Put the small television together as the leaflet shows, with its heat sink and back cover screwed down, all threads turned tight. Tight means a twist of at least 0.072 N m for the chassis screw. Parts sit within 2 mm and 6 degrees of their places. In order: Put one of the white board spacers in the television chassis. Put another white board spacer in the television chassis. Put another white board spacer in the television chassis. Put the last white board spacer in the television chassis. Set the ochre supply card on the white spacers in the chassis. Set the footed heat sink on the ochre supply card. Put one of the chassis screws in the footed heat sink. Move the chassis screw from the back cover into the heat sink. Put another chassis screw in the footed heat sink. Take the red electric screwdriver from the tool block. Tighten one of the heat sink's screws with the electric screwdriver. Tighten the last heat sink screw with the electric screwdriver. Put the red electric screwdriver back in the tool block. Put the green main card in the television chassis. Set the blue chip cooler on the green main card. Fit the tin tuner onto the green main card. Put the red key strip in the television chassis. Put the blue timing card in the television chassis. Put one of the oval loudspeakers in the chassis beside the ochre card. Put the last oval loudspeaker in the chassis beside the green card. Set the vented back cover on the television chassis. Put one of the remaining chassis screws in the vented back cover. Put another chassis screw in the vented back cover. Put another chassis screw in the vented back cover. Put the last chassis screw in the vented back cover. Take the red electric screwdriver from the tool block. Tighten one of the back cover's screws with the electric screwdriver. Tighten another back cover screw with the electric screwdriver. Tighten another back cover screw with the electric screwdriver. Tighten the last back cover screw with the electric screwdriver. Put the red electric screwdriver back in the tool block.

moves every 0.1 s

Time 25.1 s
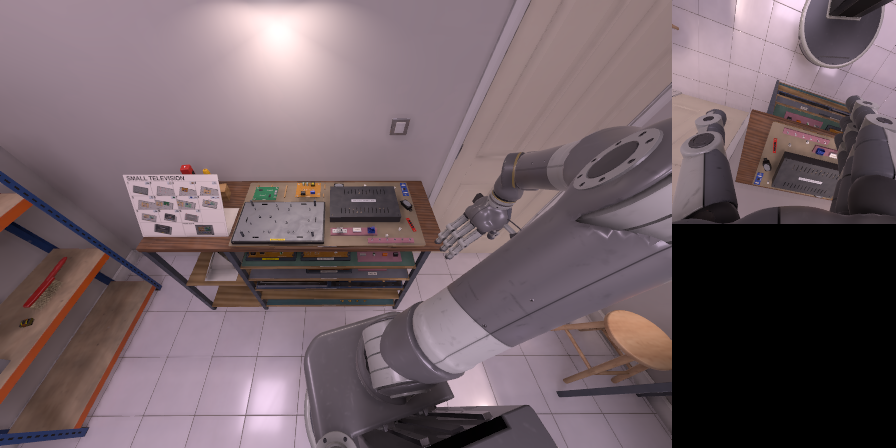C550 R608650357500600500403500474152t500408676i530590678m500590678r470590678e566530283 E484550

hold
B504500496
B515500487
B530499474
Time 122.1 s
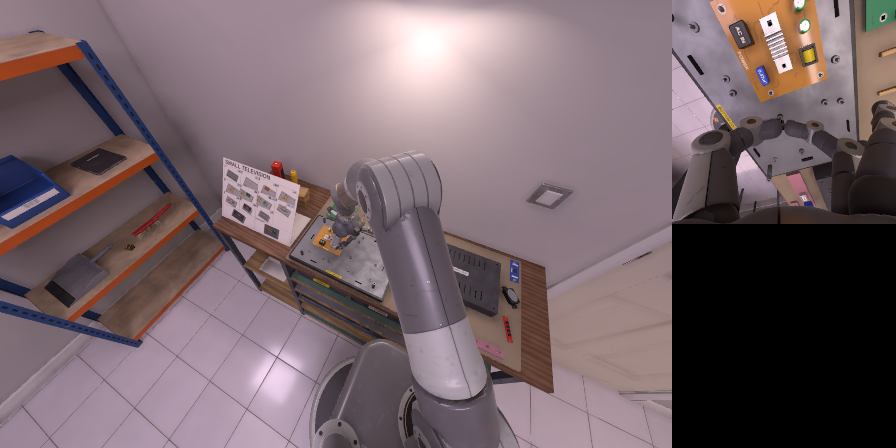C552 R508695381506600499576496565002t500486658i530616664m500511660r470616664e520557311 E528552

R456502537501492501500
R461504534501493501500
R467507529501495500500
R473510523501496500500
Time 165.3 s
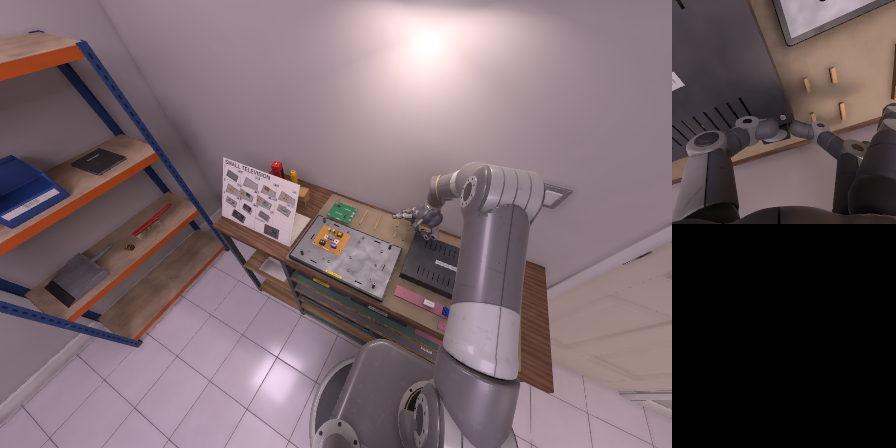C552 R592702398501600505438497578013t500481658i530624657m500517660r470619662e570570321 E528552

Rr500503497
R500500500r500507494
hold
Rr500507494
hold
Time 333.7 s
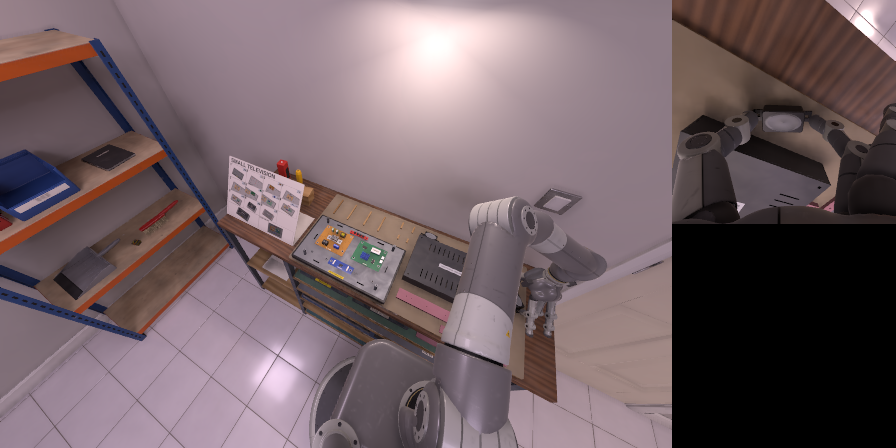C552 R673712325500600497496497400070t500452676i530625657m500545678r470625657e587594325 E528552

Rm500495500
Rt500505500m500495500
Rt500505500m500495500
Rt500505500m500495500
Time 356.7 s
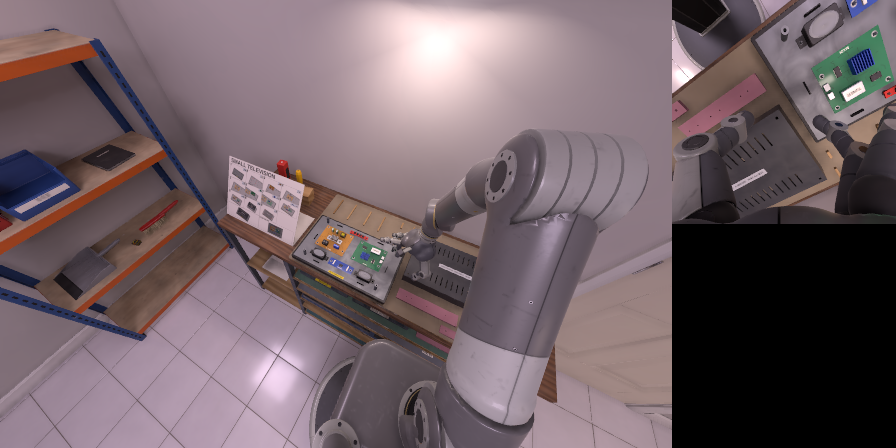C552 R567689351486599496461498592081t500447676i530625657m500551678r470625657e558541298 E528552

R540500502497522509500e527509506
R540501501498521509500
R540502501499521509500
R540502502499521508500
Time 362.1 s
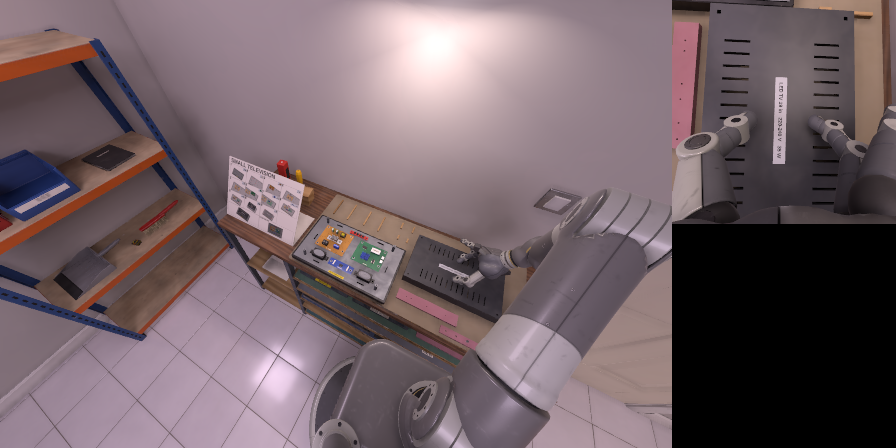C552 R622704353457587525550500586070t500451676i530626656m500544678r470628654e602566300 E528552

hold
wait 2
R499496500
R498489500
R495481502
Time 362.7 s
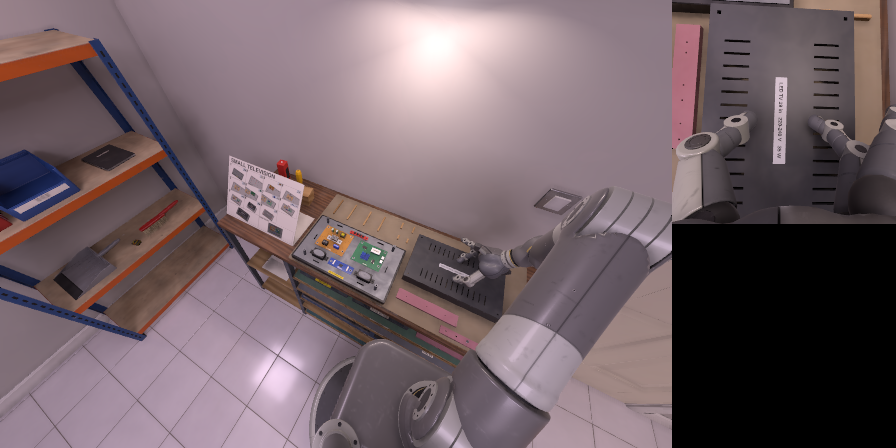C552 R622702353457587526551499586070t500451676i530626655m500544678r470626656e601564299 E528552

R489476502
R481472505
R474471507
R469472507
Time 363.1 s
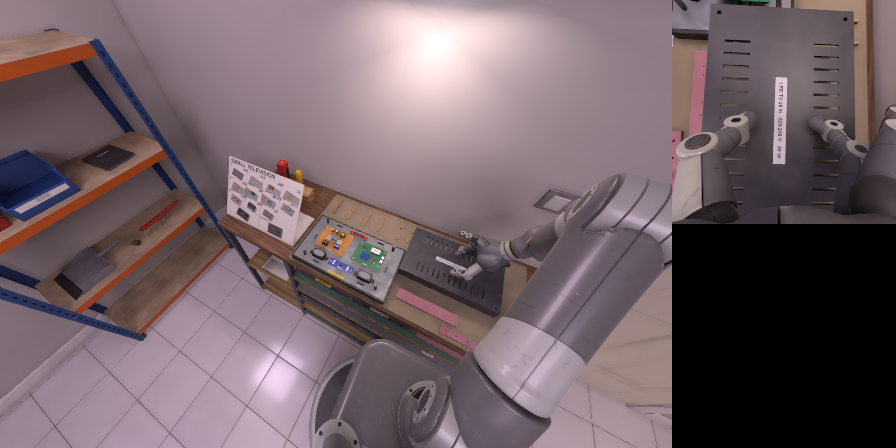C552 R614691355458587526551499586070t500451676i530626655m500544678r470626656e594555296 E528552

R466474508
R464478509
R461483509
R459487509
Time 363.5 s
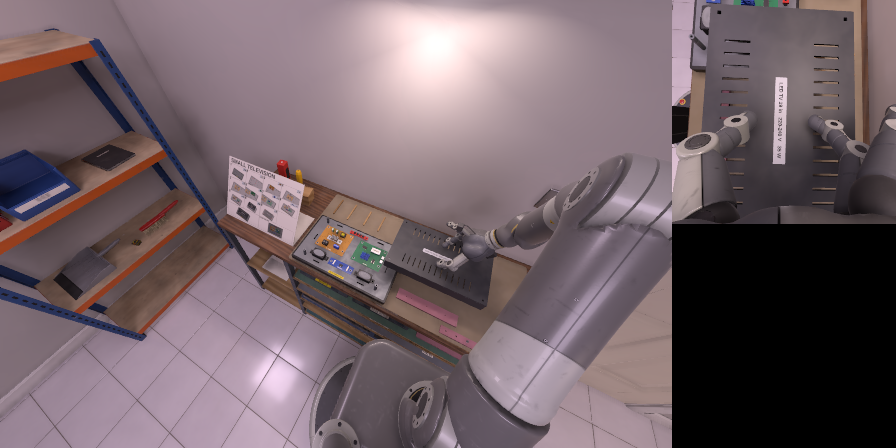C552 R598681359458587526551499586070t500451676i530626655m500544678r470626656e583546294 E528552

R459490510
R459494510
R459496510500500501500
R458497510e480495503
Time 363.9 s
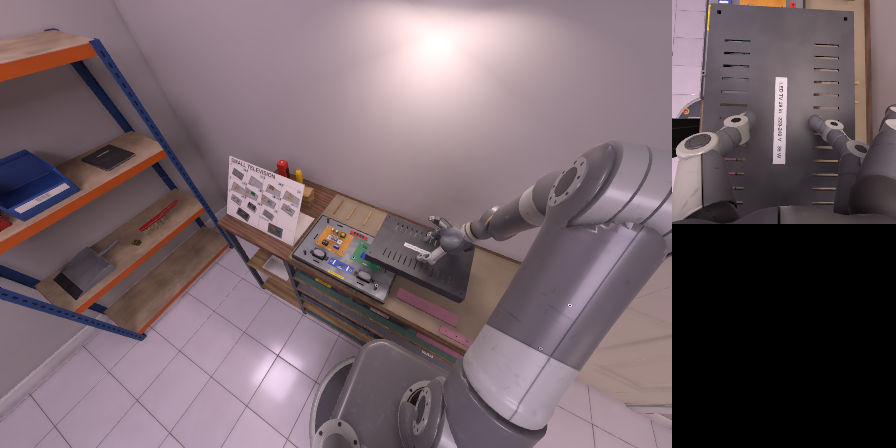C552 R580679363458587526551499586070t500451676i530626655m500544678r470626656e575542293 E528552

R458498510
R458499510
R458499509
R459500509
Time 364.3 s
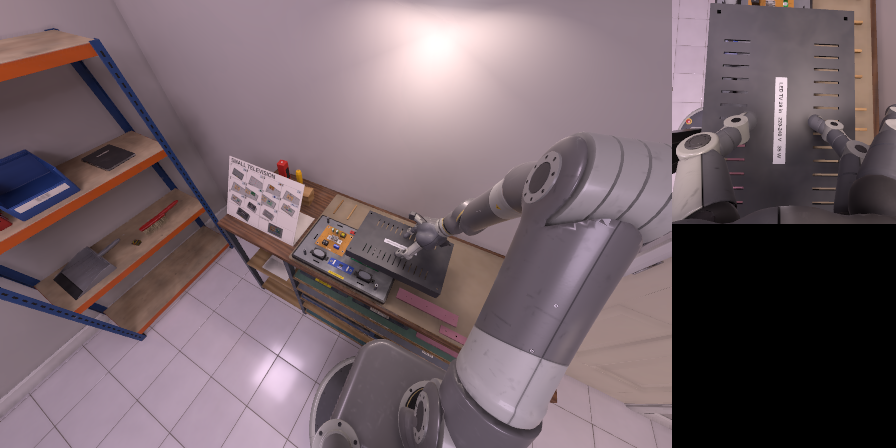C552 R561678368457587526551499586070t500451676i530626655m500544678r470626656e566540295 E528552

R458500510
R458501510
R458502510
R459504509
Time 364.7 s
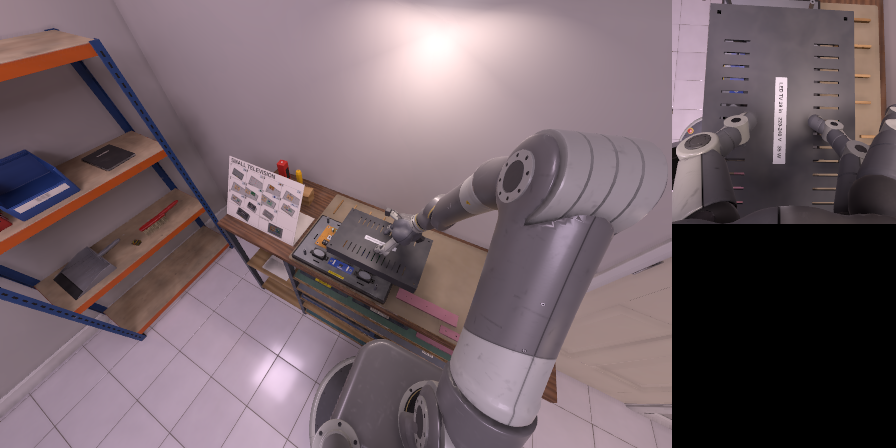C552 R542680373457587526551500586070t500451676i530626655m500544678r470626656e559541297 E528552

R459505509
R462507509
R466507508
R470507507
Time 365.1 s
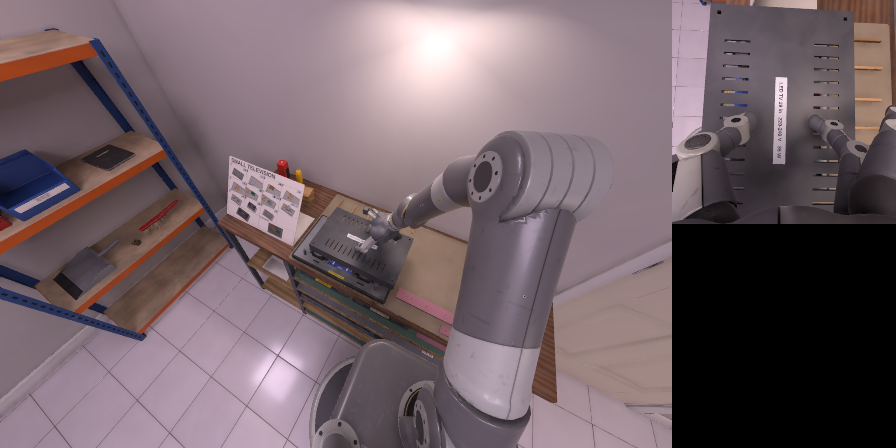C552 R525683377457587526551500586070t500451676i530626655m500544678r470626656e553543301 E528552

R475507506
R481505504
R485503503e491504504
R492502501
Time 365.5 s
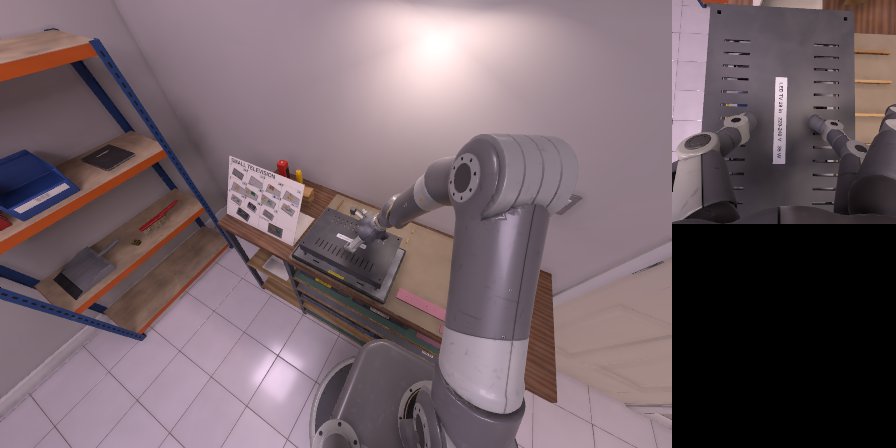C552 R516686379457587526551500586070t500451676i530626655m500544678r470626656e549545304 E528552

hold
hold
hold
hold
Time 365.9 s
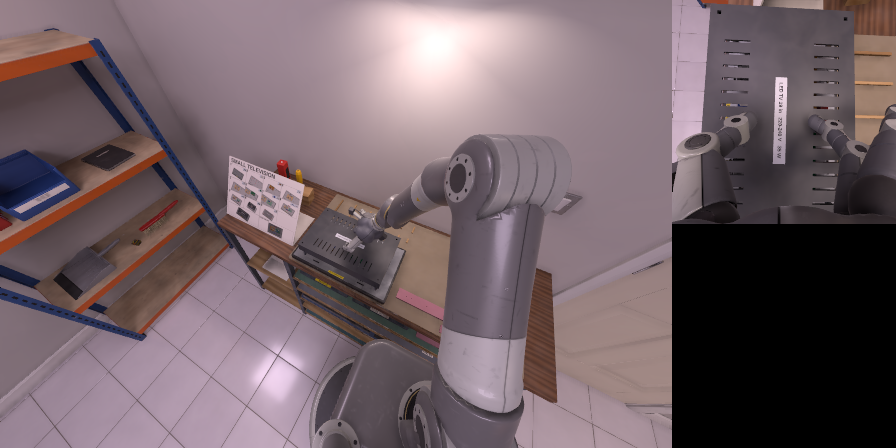C552 R515686379457587526551499586070t500451676i530626655m500544678r470626656e548545304 E528552

hold
hold
hold
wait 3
R501502500
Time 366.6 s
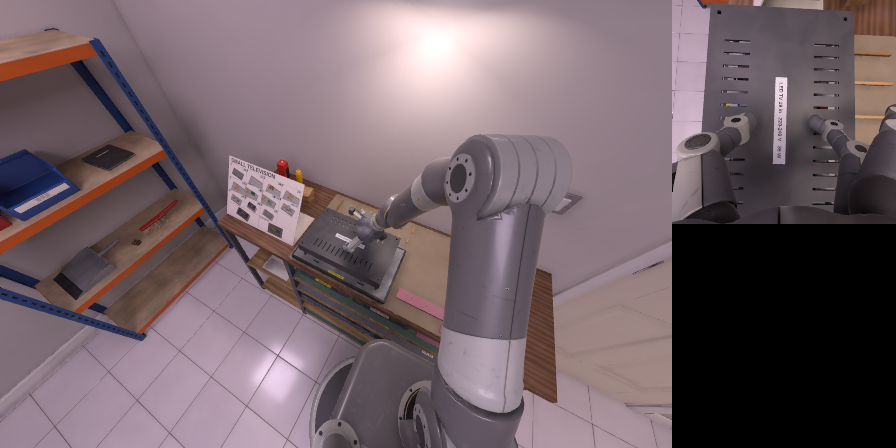C552 R515686379457587526551499586070t500451676i530626655m500544678r470626656e549545304 E528552

R501507500
R501511500
R501512500
R501513500
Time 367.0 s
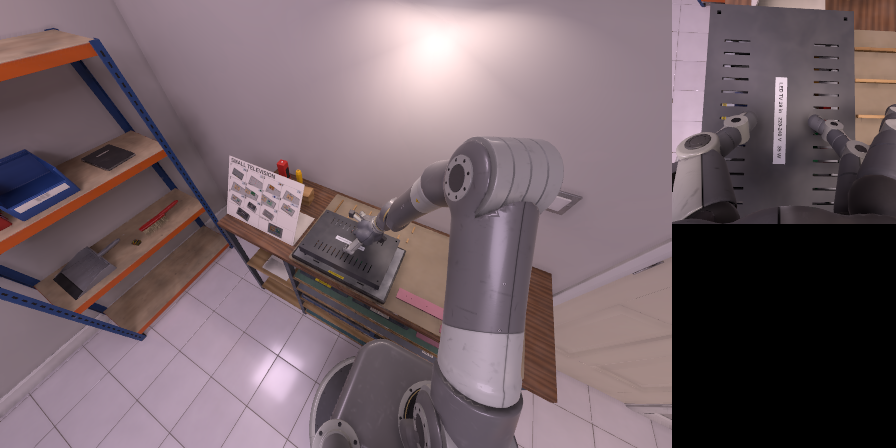C552 R516691379457587526551500586070t500451676i530626655m500544678r470626656e550548307 E528552

R500511500
R500510499
R500507499
R501503500
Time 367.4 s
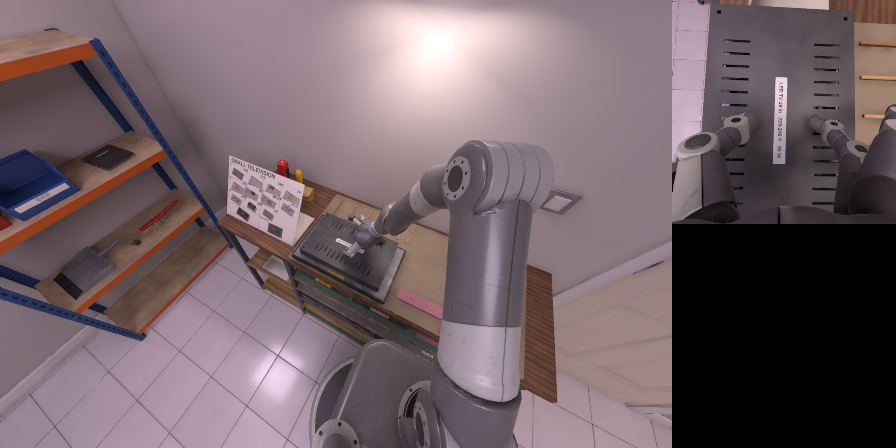C552 R516695379457587526551499586070t500451676i530626655m500544678r470626656e552551310 E528552

R501500500
hold
R500499499
hold
R500501499
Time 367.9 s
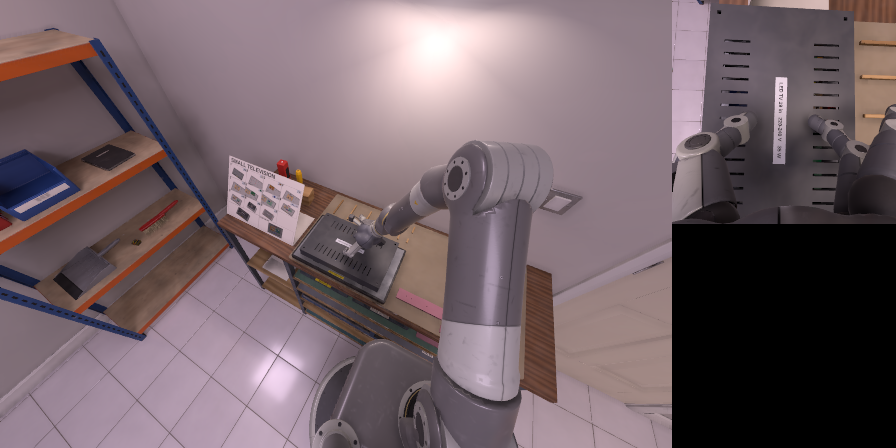C552 R516696380457587526551499586070t500451676i530626655m500544678r470626656e552552310 E528552

R500504499
R500505500
R500504500
R501503500
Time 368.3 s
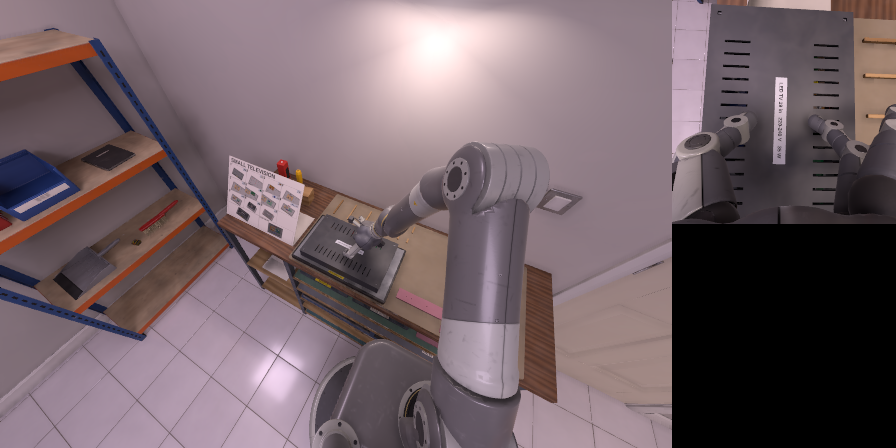C552 R516698379457587526551499586070t500451676i530626655m500544678r470626656e553553312 E528552

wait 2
R500500499t500531493m500455485
R500501499t500515498m500477495
Rt500499500m500501500
Rt500498500m500502500
Rt500496500m500503500
R500501500t500495500m500505500
Rt500495500
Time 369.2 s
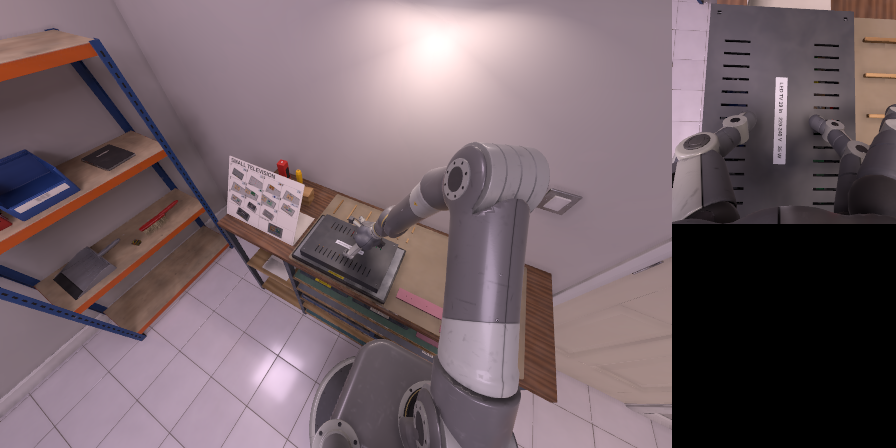C552 R516698380457587526551500586073t500449676i530626655m500546678r470626656e553553312 E528552

Rt500495500m500504500
Rm500504500
hold
Rt500497500
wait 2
R500499500
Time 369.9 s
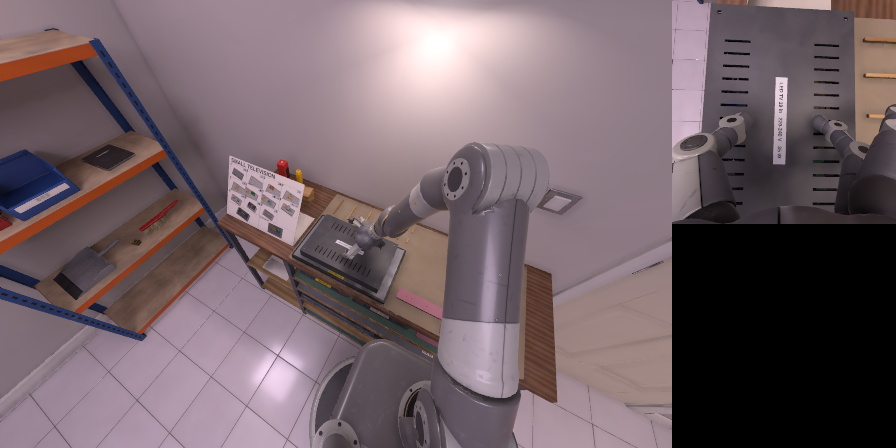C552 R516698380457587526551499586082t500445676i530626655m500549678r470626656e553553312 E528552

R500490500t500499500
R502480498t500502500m500502500
R508481493t500503500i500499501m500501500r500499501
R512488489m500499500
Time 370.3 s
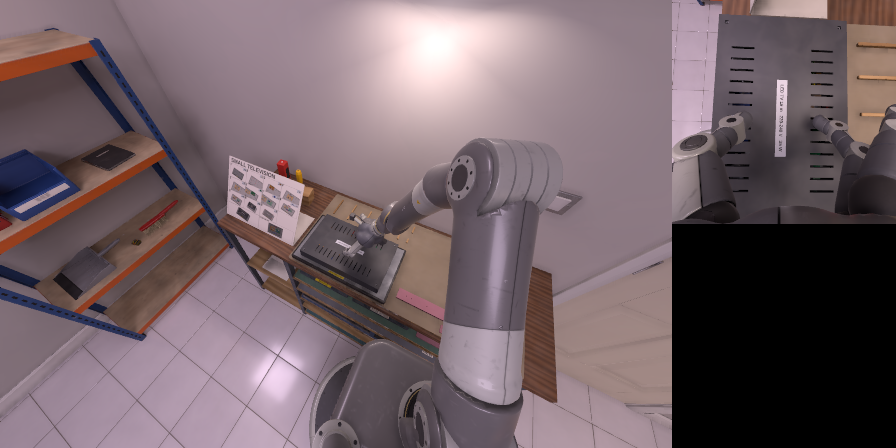C552 R517692378457587526551499586083t500445676i530626655m500551678r470626656e553549308 E528552

R509495492m500499500
R503499498i500499501
hold
hold
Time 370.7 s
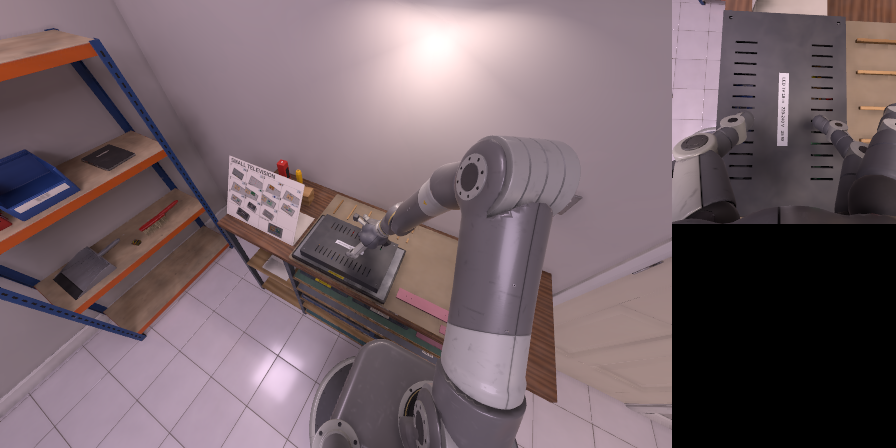C552 R519691376457587526551499586081t500446676i530625656m500551678r470625656e554547306 E528552

hold
Rt500495502m500506501
Rt500484504m500519503
Rt500468502m500532501
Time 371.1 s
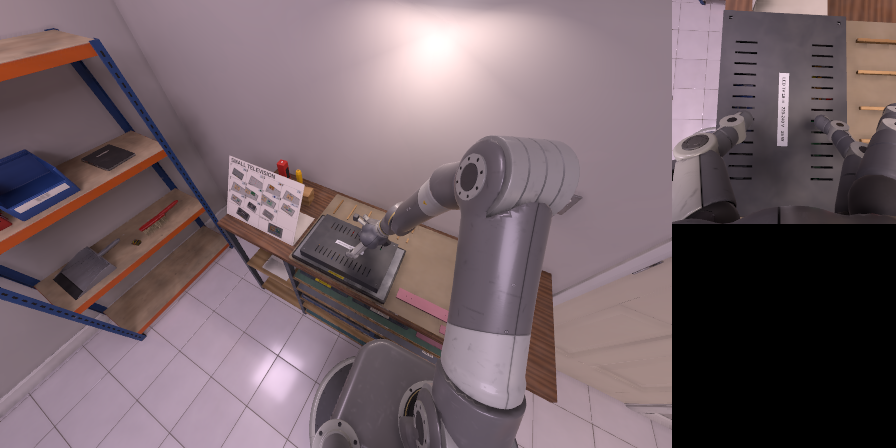C552 R519691376457587526551499586086t500444676i530625657m500553679r470625656e553547306 E528552

Rt500469500m500532499
Rt500474497m500523497
Rt500487497
Rt500493498
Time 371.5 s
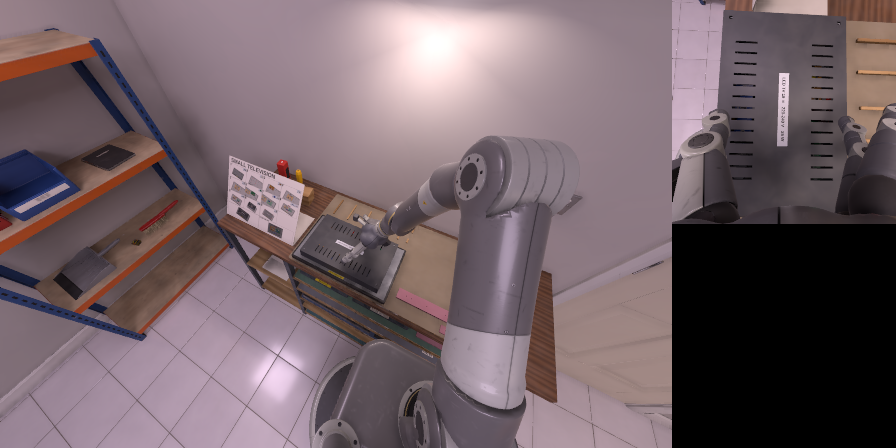C552 R519691376457587526551499586152t500410677i530625657m500589678r470625656e553547306 E528552

hold
R501499499t500502499m500496500
R504496496t500512500m500488500
R507493493500500499500
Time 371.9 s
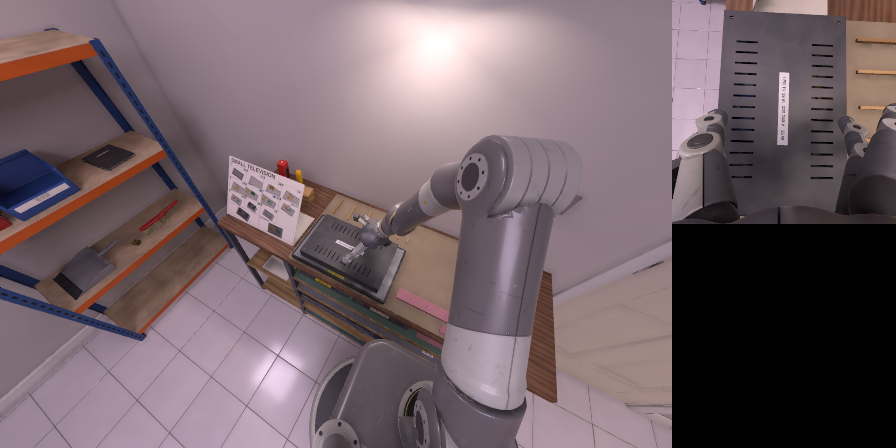C552 R520690375457587526551499586150t500412677i530625657m500585679r470625656e554547305 E528552

R511491491t500510499m500489499
R513490490499500499500t500508499m500490499
R517491489499501499500t500507500m500489500
R520492488499501499500t500506500m500488500
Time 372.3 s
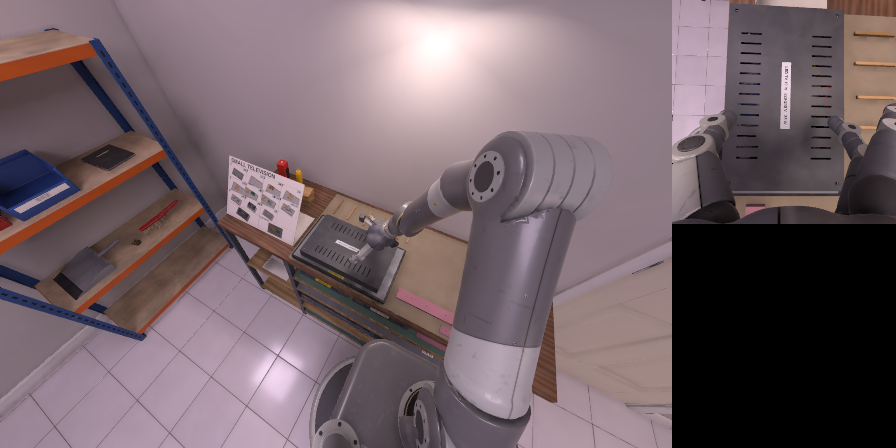C552 R526686371459587526551499586124t500424676i530625657m500571678r470625656e555542300 E528552

R524494486499501498500t500507499m500487500
R527495486498501498500t500507499m500488500
R529496486498500498500t500508499m500488500
R529497486498500498500t500508500m500488500
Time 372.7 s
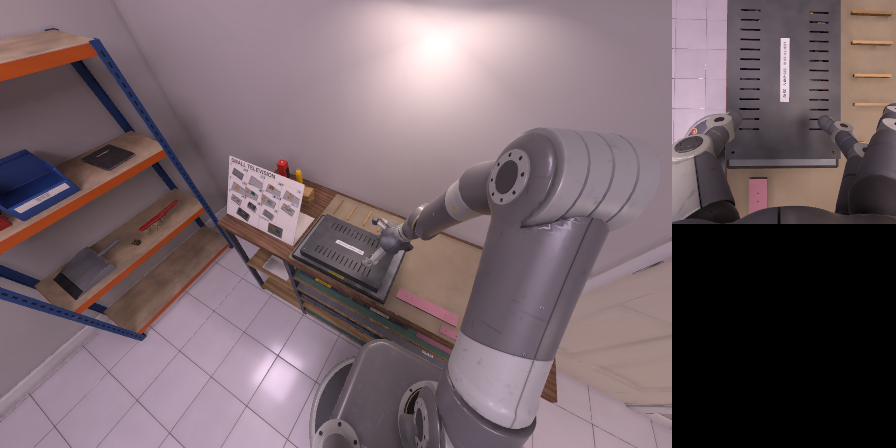C552 R537684365462589524552499585102t500431676i530625657m500557678r470625656e557539295 E528552

R529498486498501498500t500509500m500488497e502495493
R530499487499501497500t500509500m500488492
R530500486499501497500t500510500m500487486
R530500486498501497500t500510500m500488485
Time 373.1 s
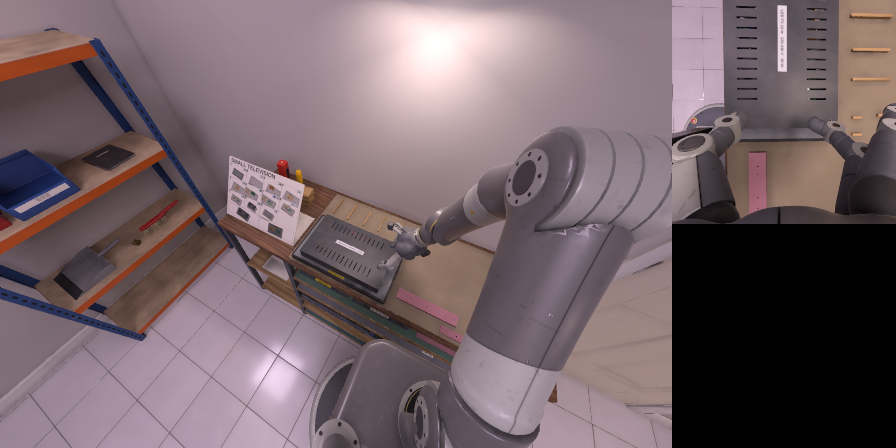C552 R551683359465591524553499584077t500440676i530625657m500540671r470625656e559537292 E528552

R530500485498502497500t500510500m500489489
R528500483498502497500t500510497m500490495
R527499481498501497500t500512491m500491499
R527499481498501497500t500512487m500488500
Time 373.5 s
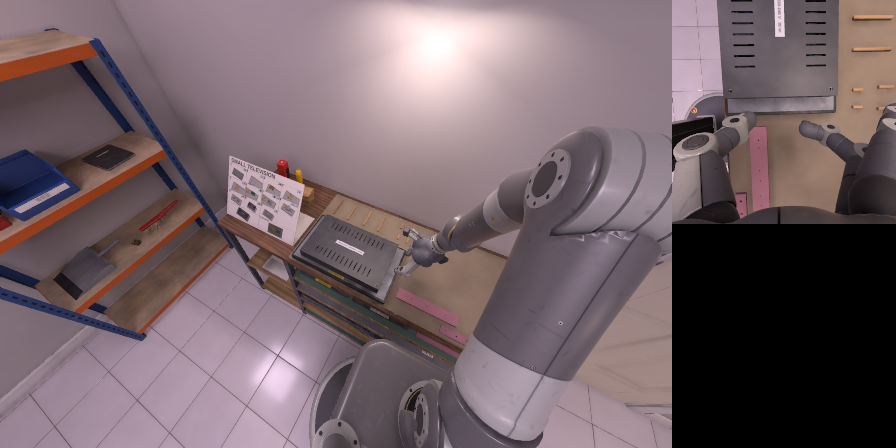C552 R563683351470593522556499583052t500453673i530625657m500528660r470625656e562535288 E528552

R526500480498501497500t500512485m500489500
R525500479498501497500t500511489m500495500
R523500477498501497500t500509494m500496500
R523500475497502497500t500507498
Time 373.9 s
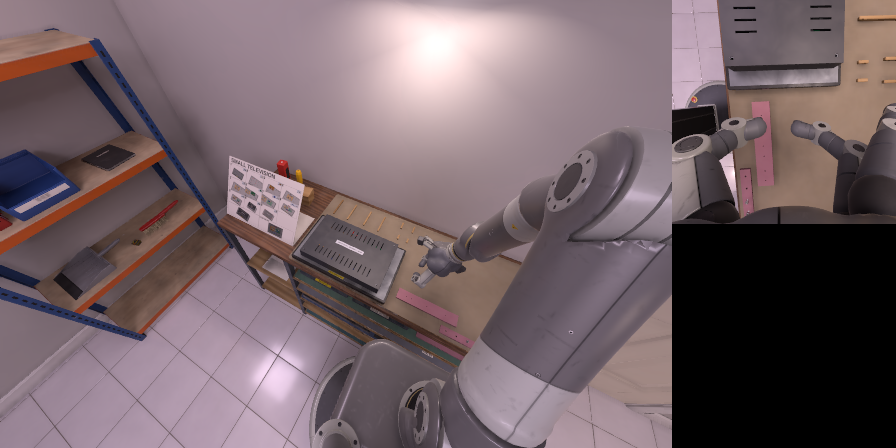C552 R574683341474594520557498582028t500467658i530625657m500519660r470625656e564534284 E528552

R522500475497502497500t500505500
R521500475498501497500t500505501
R520500474498501497500t500507500
R519500473498501497500t500506500
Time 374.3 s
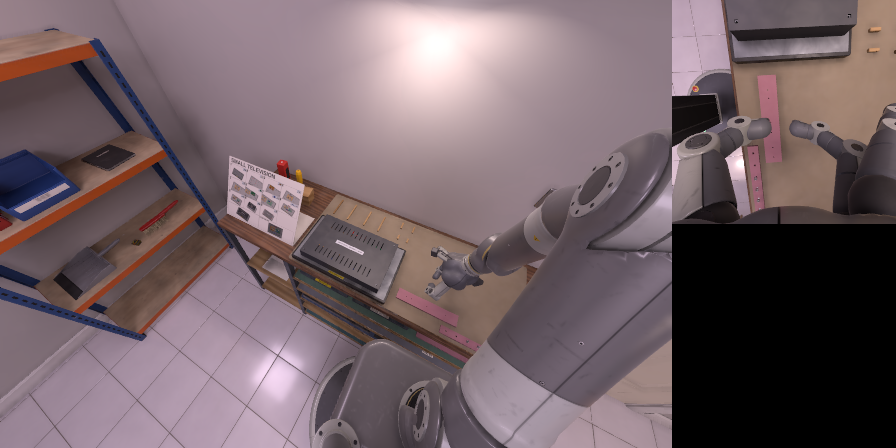C552 R584683330478596518559498581021t500473658i530625657m500517660r470625656e566532280 E528552

R518500474498501497500t500506500
R518501473497501497500t500505500
R519501473497502497500t500501499m500498499r500499501
R519501473498502497500t500503498i500497502m500494497r500497503
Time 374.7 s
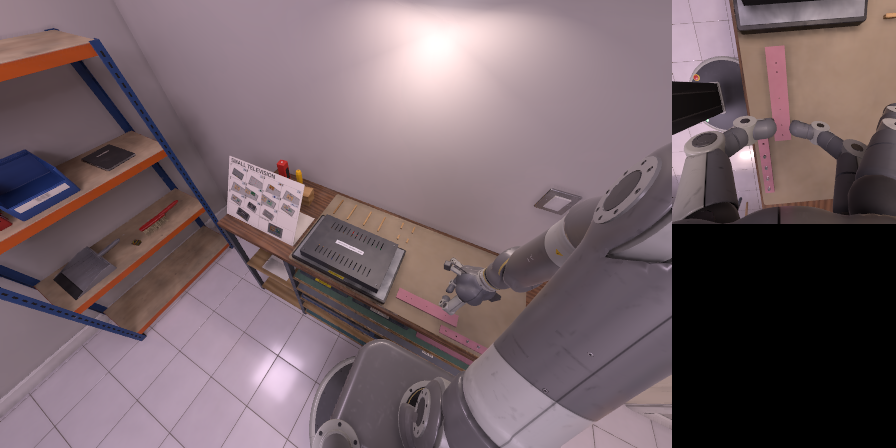C552 R592683318483597515560498580015t500479658i530625657m500517660r470625657e567530275 E528552

R518503473498501498500t500501499i500499500m500499499r500499500
R518506473498501498500t500502501i500500499m500502501
R519509474498501497500t500501501i500502498r500502498
R518512475498501497500e509504505
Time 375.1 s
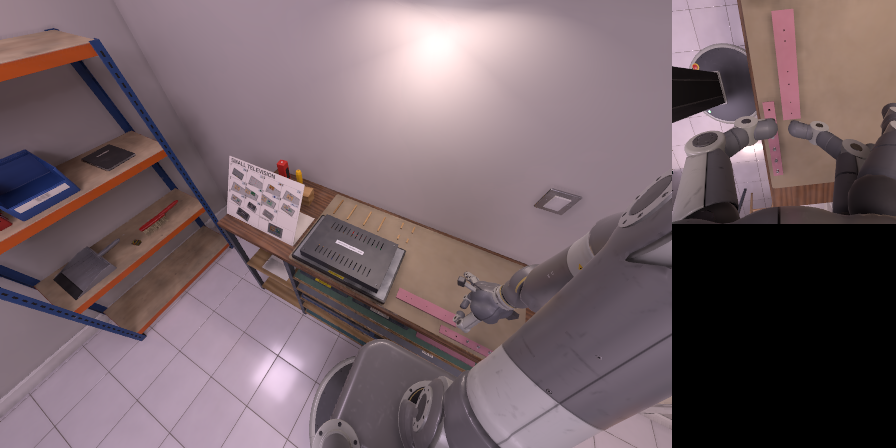C552 R601686306487598513562498579013t500480658i530624657m500516660r470624657e570530273 E528552

R517515477498501498500i500501500m500501500
R516517480498501498500
R514518482498501498500
R512519485498501498500
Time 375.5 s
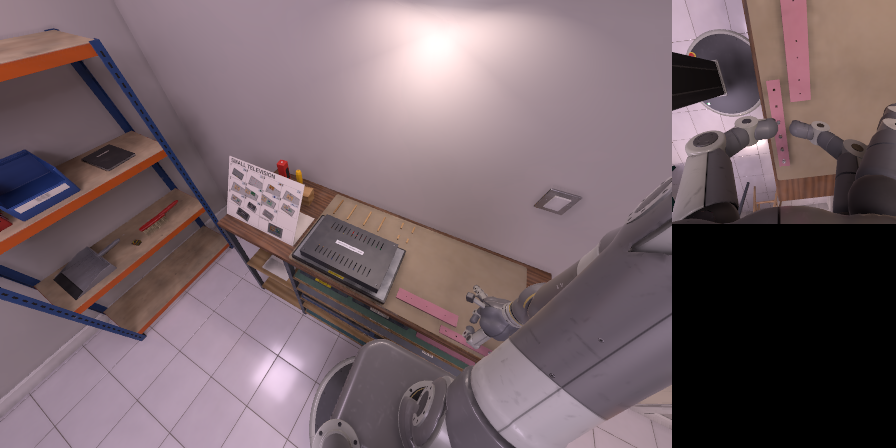C552 R607692297489599511563498578013t500480658i530625656m500517660r470625656e578534276 E528552

R510520488499501498500
R508520491499501498500
R507518493
R506517495499500499500
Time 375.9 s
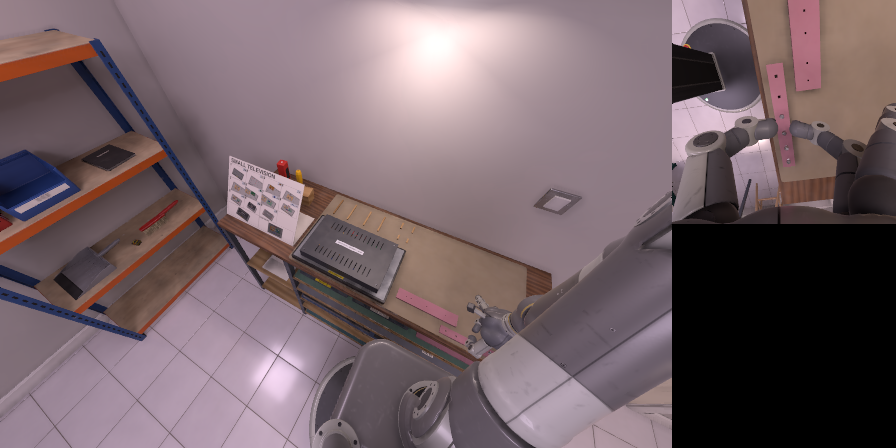C552 R611702292491599509564498577013t500480658i530625657m500517660r470625656e588539279 E528552

R505515496
R504513497500501499500
R503511497500501498500
R502509497
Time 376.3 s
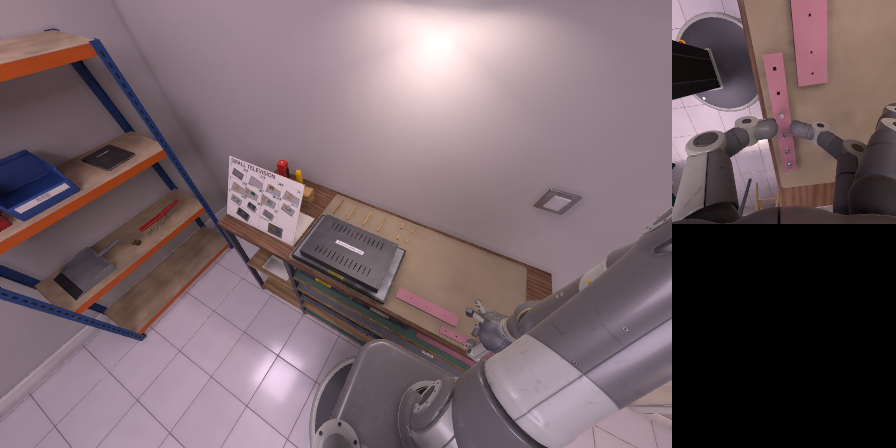C552 R613708290493599508564498576013t500480658i530625657m500517660r470625656e595543279 E528552

R501505498
R501502499500500500500
R500500500
hold
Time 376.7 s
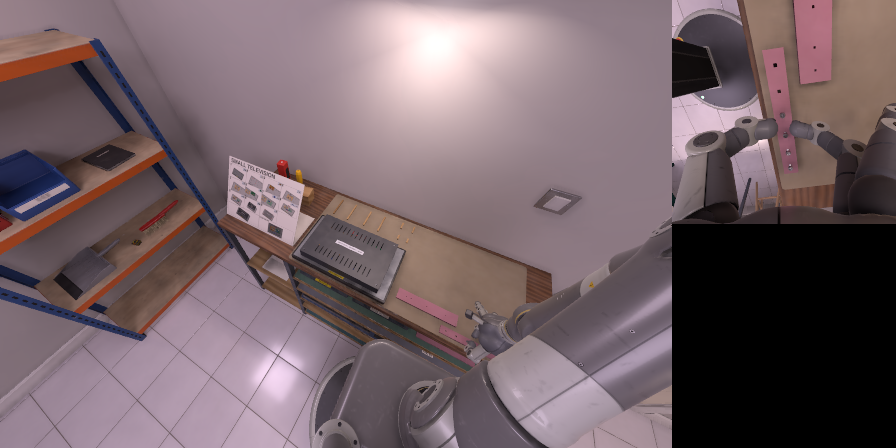C552 R614710290493599508564498577013t500480658i530625657m500517660r470625656e597545278 E528552

hold
hold
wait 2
R500505500
R501510499
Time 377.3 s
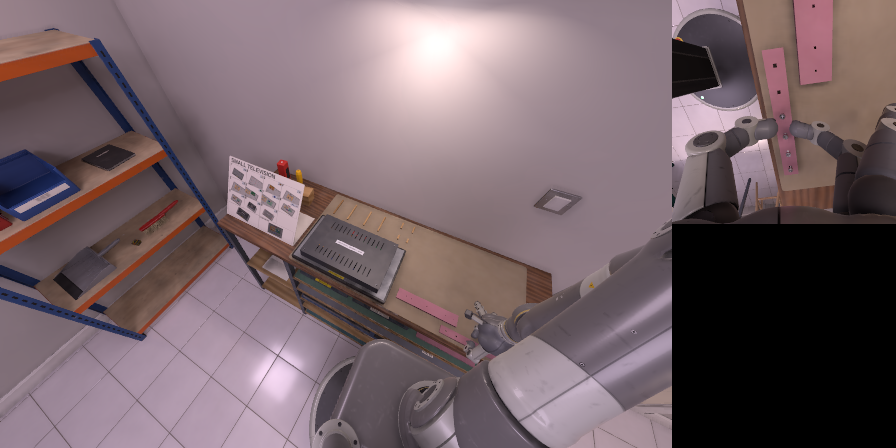C552 R614711290493599508564498576013t500480658i530625657m500517660r470625656e598545278 E528552

R502511499
R502510500
R500508500
R500506500
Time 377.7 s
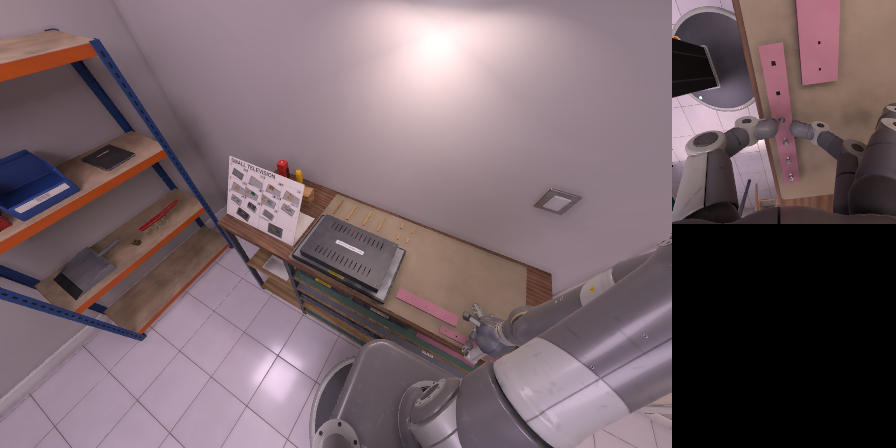C552 R614715290493599508564498577013t500480658i530625657m500517660r470625656e603549277 E528552

hold
hold
R500500500
hold
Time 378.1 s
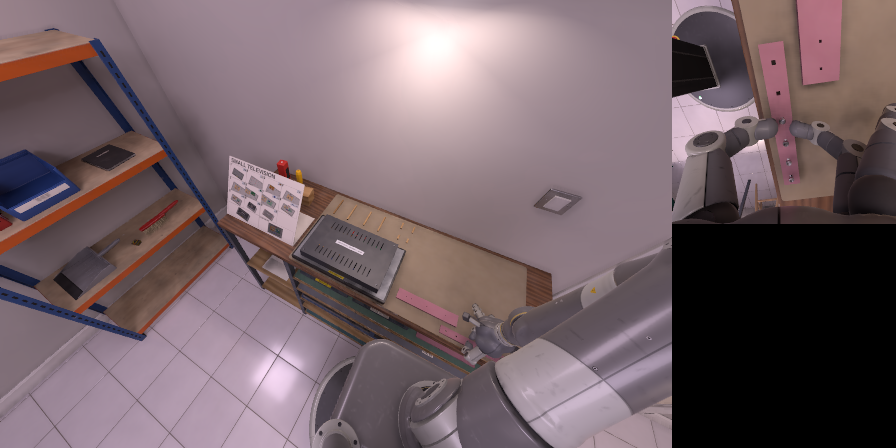C552 R614716290493599508564498577013t500480658i530625657m500517660r470625656e605549276 E528552

Rt500505500m500496500
Rm500495500
Rt500505500
Rt500504500m500495500
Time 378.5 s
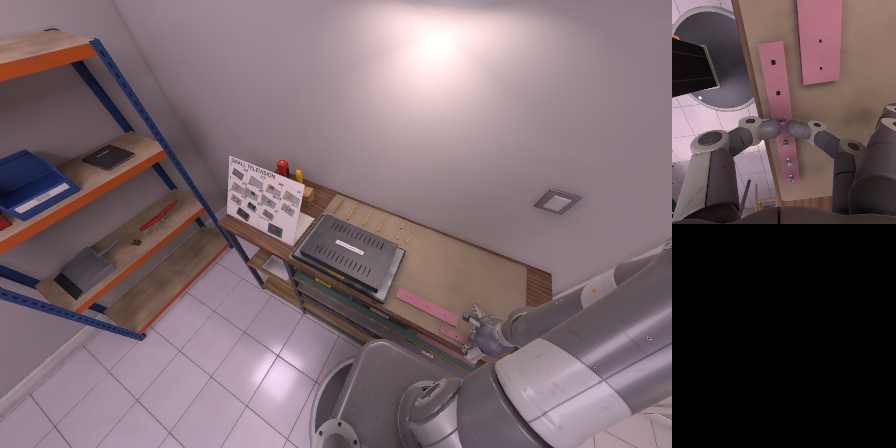C552 R614716290493599508564498577004t500485658i530625657m500513660r470625656e605549276 E528552

Rt500504500m500495500
Rt500504500m500495500
Rt500500499m500499499r500499501
Ri500498502m500498498r500496504
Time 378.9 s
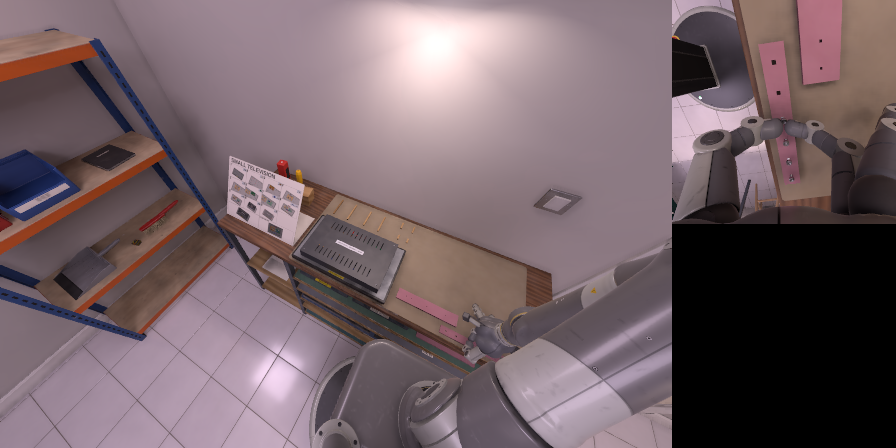C552 R614716290493599508564498577001t500486658i530625657m500511661r470625657e605549276 E528552

Ri500496503r500494505
Rt500501499i500496503m500497498
Ri500497502m500498499r500497502
R499499500i500495504r500496503
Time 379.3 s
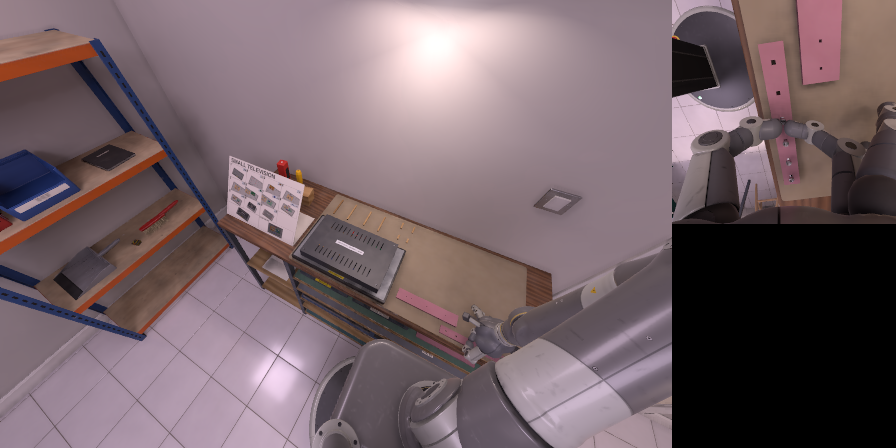C552 R614716290493599508564498577002t500485658i530620661m500510660r470619662e605549276 E528552

R499492500
R498484502
R490478510
R481475520
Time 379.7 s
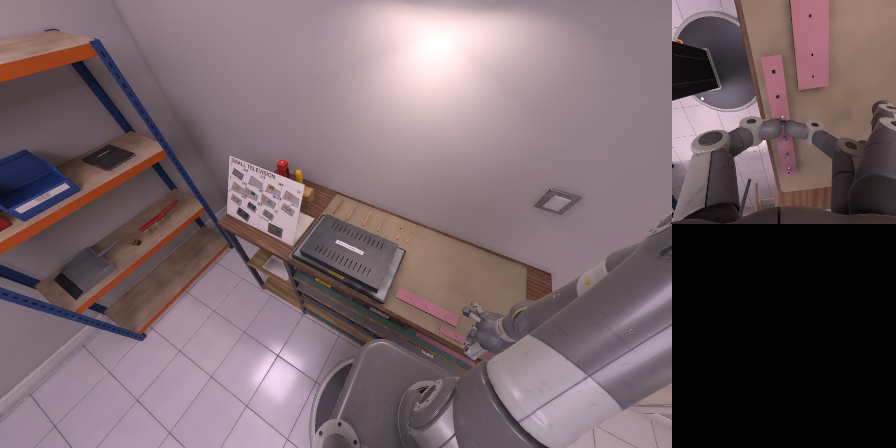C552 R611708293493599509564498576002t500485658i530616664m500510660r470616664e596544279 E528552

R473472529499501500500e452479512
R467470535e452478504
R463471538500501500500e456481498
R461474540500502501500e462485495
